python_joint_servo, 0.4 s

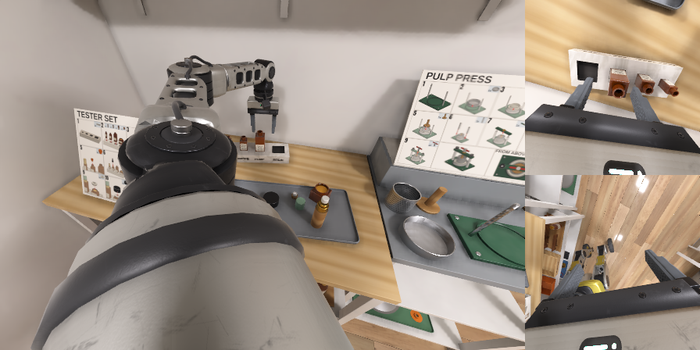R joints -3 122 31 125 -50 91 -135, 292 -278 362, 0 0 -100, 0 -100 0, 110. L joints 79 87 -85 56 93 -84 29, 321 684 148, 0 0 -100, -87 49 0, 68. Torso joints 476. Base. Head 68 43. Camera 71 77 514, 27 67 -69, 93 -38 0
right.servo_j([-0.061, 2.125, 0.535, 2.175, -0.865, 1.585, -2.361])
right.gripper.move(0.110)
left.servo_j([1.372, 1.514, -1.486, 0.971, 1.627, -1.471, 0.511])
left.gripper.move(0.068)
torso.move(0.476)
base.move(0.000, 0.000, 0.000)
head.move(1.186, 0.756)

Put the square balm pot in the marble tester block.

left.servo_j([1.339, 1.557, -1.458, 1.356, 1.597, -1.458, 0.217])
head.move(1.185, 0.755)
